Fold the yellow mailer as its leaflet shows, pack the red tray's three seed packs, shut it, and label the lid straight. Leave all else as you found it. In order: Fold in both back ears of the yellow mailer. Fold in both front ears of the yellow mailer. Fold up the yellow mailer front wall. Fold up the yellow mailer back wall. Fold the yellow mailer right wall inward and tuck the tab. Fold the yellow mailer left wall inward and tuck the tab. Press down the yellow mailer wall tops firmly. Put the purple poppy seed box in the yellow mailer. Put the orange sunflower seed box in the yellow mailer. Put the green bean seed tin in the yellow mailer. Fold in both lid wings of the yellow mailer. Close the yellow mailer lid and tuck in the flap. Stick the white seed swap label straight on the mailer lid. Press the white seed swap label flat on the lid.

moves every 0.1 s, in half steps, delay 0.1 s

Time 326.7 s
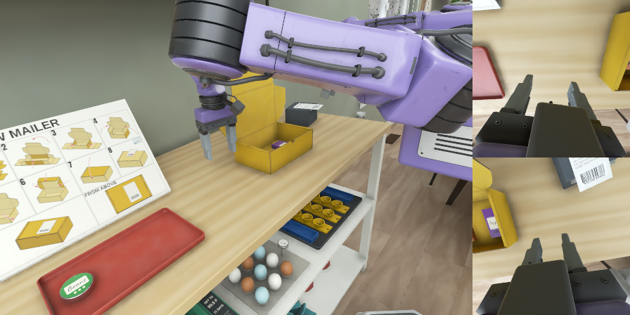C526 R577563508482597518571500570037e671508496 L479574419500600501587500549066e492499338

L393502365498564501500e511546404
L393502365498566501500
L393502365498566501500
L391502366498566501504
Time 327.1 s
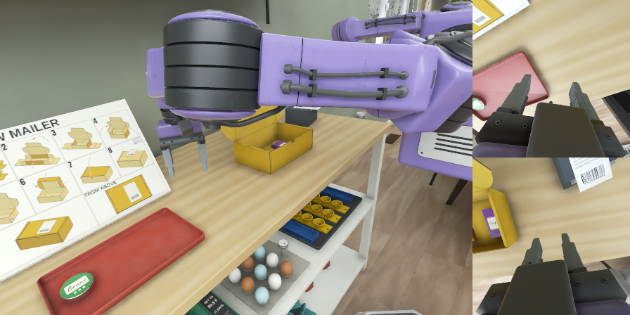C526 R577563508482597518571500570037e671508496 L458573394500600501600500510069e495508317

L391502366498564501500
L391500366498564501500
L393502365498564501500
L393500365498566501505
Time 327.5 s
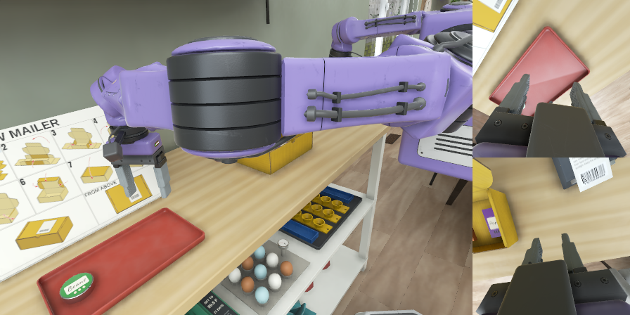C526 R577563507482597518571500570037e670508496 L442574375500600501597500477073e497511311

L393502365498566501500
L398516374498562501500e488514523
L408544387499554503500
L433556415499540503503
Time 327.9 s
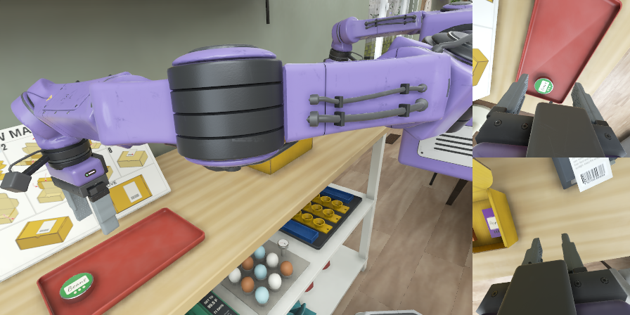C526 R577563507482597518571500570037e670508496 L424574354501600501582499443078e496512312

L461542449499524503500
hold
L495504493
hold
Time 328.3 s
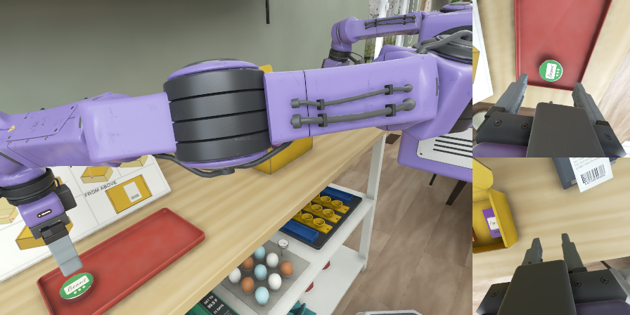C526 R576563507482597518571500570037e671509496 L415581343501600500571500429081e494515316

hold
hold
hold
hold
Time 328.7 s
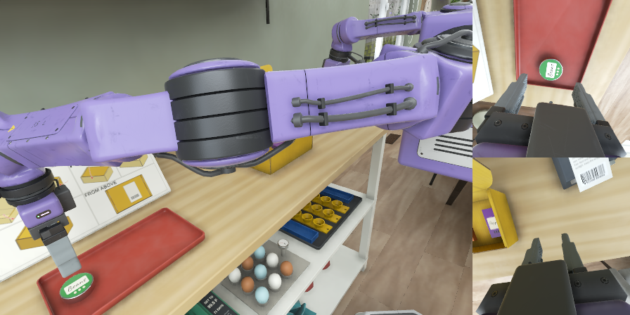C526 R577563508482597518571500570037e670509496 L415581343500600500570500429081e494515317

L502532499
L500564500500500500497
L499588498
L497588499
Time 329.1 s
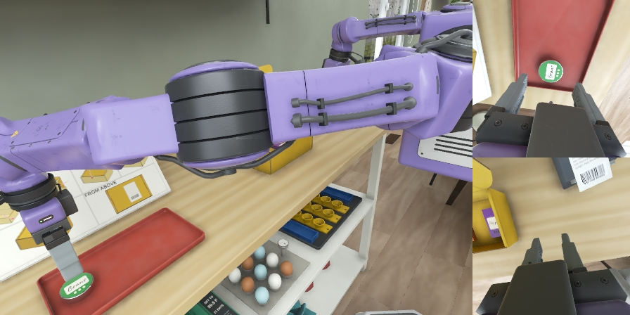C526 R577563507482597518571500570037e671509496 L415587343501600500570500429078e493517318

L499574498500500500497
L501556497
L502534499
hold
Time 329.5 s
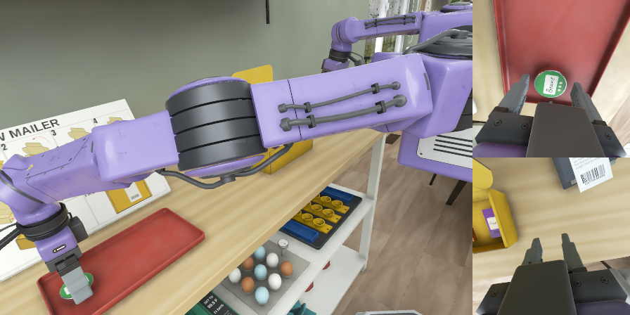C526 R576563507482597518571500570037e670509496 L415599342501600500570499429075e492520321

L500504500501500502500
L500500500501500502497
hold
L500500500500500500497
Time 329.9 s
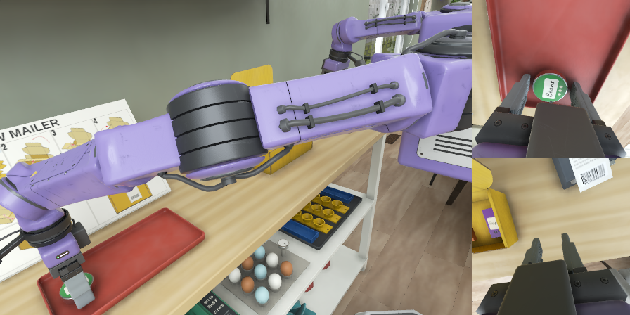C526 R576563508482597518571500570037e670509496 L415601342500600500570500429072e492521321

hold
L500500500500500500497
hold
L500498500500500500497
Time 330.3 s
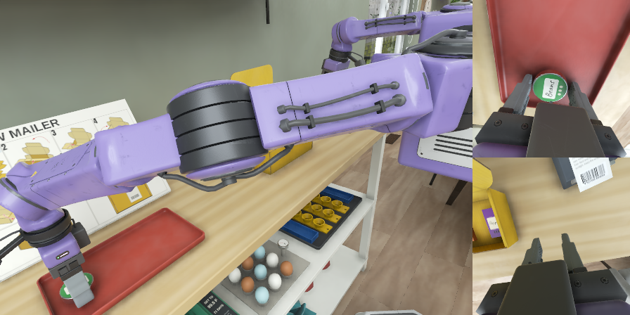C526 R576563508482597518571500570037e670509496 L415601342500600500571500429066e492521321

hold
L500500500500500500497
hold
L500500500500500500497
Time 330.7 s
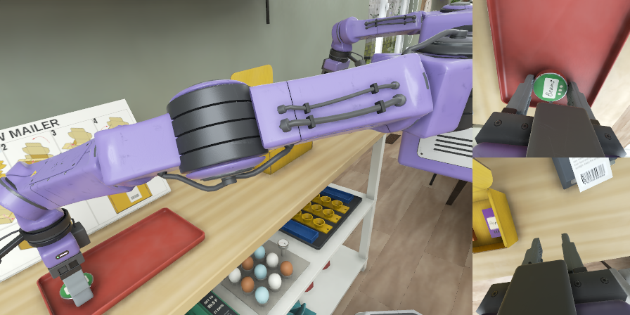C526 R577563507482597518571500570037e670509496 L415601342500600500571500429060e492521321

hold
L500500500500500500497
hold
hold
L500498500500500500497
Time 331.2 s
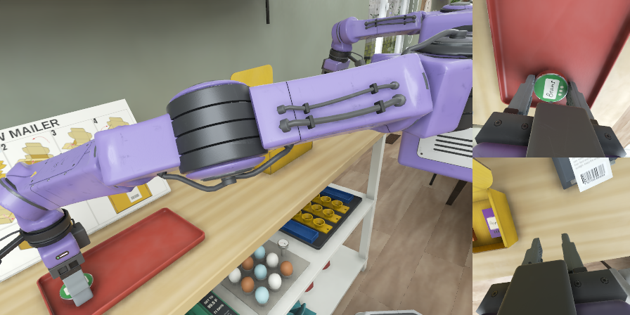C526 R577563507482597518571500570037e670509496 L415601342500600500571500429057e492521321

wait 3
L501446502
L504394505
L517356519
L536360539e519462453
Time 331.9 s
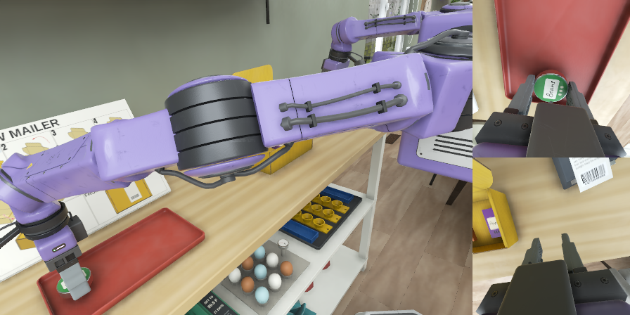C526 R576563508482597518571500570037e670509496 L415594343500600500570500429057e493518319

L561398572e522480454
L582440600
L597476620
L602492628
